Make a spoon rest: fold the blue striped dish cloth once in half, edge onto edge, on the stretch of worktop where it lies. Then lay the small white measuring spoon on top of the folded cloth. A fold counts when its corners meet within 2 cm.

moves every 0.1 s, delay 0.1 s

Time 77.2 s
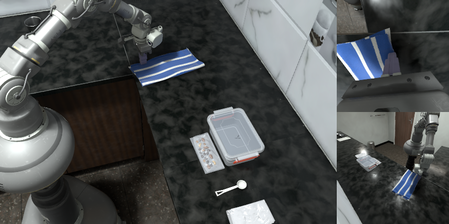C551 R475769543500600500457500591000e433655496

R480500492
R480499492
R482496493
R486487495
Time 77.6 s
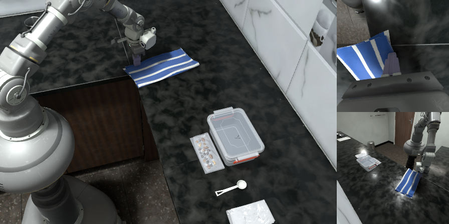C551 R469769541500600500458500591000e430650496

R493477496e495481491
R501473489
R508475480
R511482475
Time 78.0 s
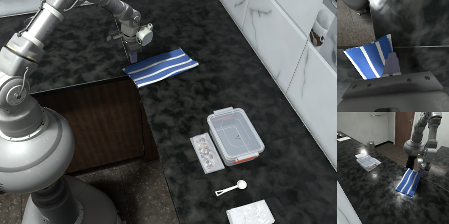C551 R467762538500600500457500590000e428645493

R510487477
R506493486
R503497493
hold
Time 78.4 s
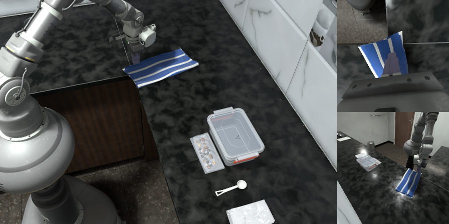C551 R470758531500600500457500591000e430639488

hold
R494505500
R488511500
R481518499
R478521499
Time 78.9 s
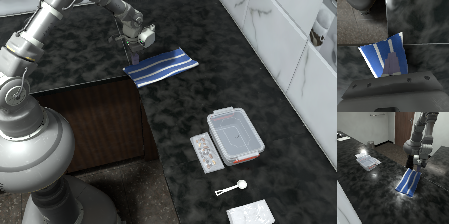C551 R468760531500600500457500590000e429640489

R481521502
R487519505
R491514509
R493508511
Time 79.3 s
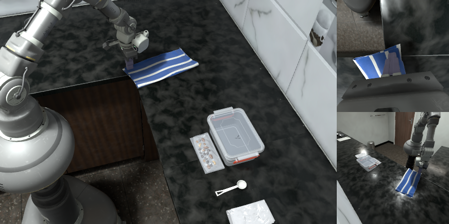C551 R462767532500600500457500590000e428642492

R494505511
R496505508
hold
R500501502
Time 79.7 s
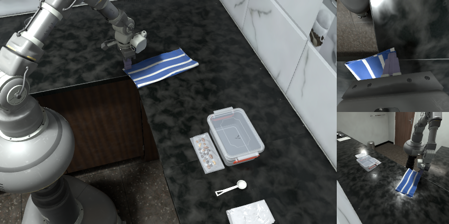C551 R460770536500600500457500590000e427645494

hold
R500500501
R500494500
R501487499
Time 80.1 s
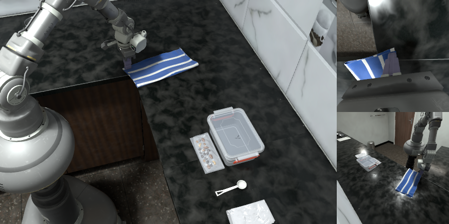C551 R460770536500600500457500591000e427645495

R506479497
R512476495
R521479492
R526482490
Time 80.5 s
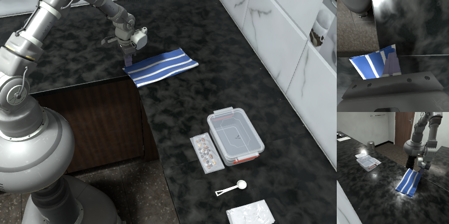C551 R463763535500600500457500591000e427641491

R524488490
R518491492
R510495496
hold
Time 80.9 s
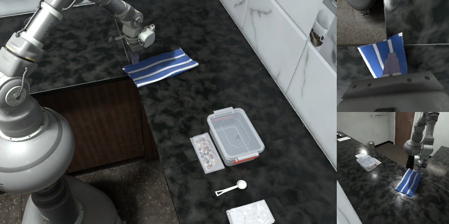C551 R470759532500600500458500591000e430640488

hold
hold
R510500505502500497510
R521501510503499494520
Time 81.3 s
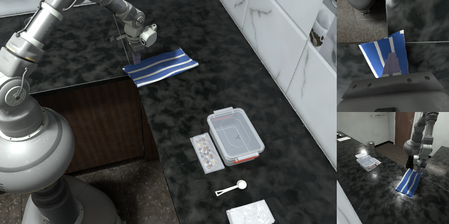C551 R471758532500600500457500590000e430640488

R537502518505498490500
R548502524507497487534
R555501528509496484500
R558502529509496483510
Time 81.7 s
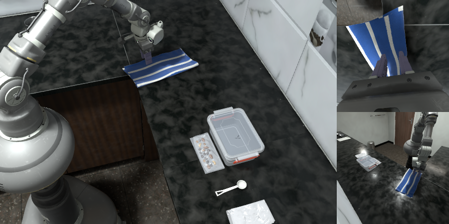C551 R484759538512599506455500589034e432644490

R556504528508496484500
R553508525507497486500
R543515519505498491500
R533521513
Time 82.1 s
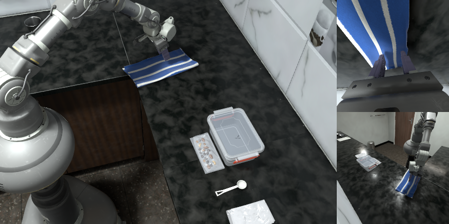C551 R505762549529594516451500587044e437656493

R520522507502500498500
R510519504
R503511501
hold
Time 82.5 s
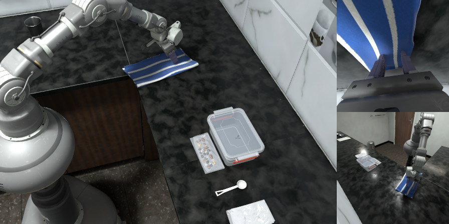C551 R510769551531593518451500587044e441665494

R500501500
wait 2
R504501500
R510501501
R519501502
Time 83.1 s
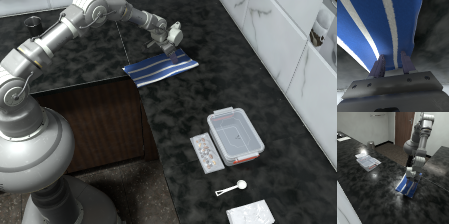C551 R512769551531593518451500587044e441666494

R526501504
R530501505
R530501504
R525501503
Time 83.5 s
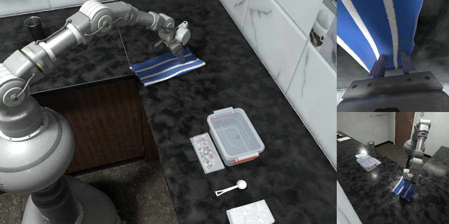C551 R521769552531593518451500587044e446676492

R519501502
R511501501
R505500500
R501491500
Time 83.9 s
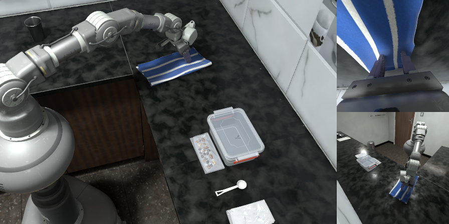C551 R526769553531593518451500587044e448683491

R500481499500500499494
R500468492
R499463484500500500492
R499467481
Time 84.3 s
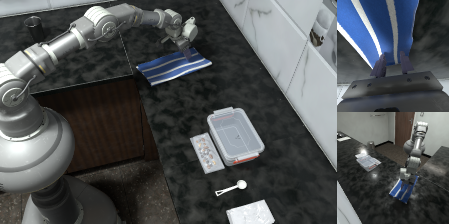C551 R526760550532593518451500587036e447673490

R499475483
R499487490
R499494495
hold
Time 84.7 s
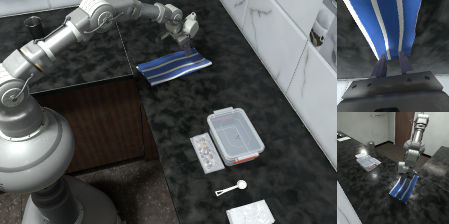C551 R526753546531593518451500587036e447665487

hold
hold
R502497491
R504493480
R508488463500501500500
